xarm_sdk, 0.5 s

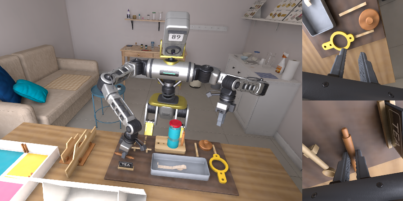R 485 -170 24, -3 -26 -97, 99 -13 1, 13. L 353 299 231, 9 -1 -100, -86 50 -8, 26. Base. Camera 1109 69 720, -87 -15 -48, -19 98 4
right.set_servo_cartesian([485.3, -170.2, 23.9, 179.6, 15.1, 82.4])
right.set_gripper_position(97)
left.set_servo_cartesian([352.6, 299.2, 230.6, -175.4, 2.2, -119.7])
left.set_gripper_position(197)
base.move(0.0, 0.0, 0.0)

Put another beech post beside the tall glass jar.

right.set_servo_cartesian([456.1, -125.5, 94.0, 181.7, -6.4, 85.2])
right.set_gripper_position(3)
base.move(-0.1, 0.0, 0.0)
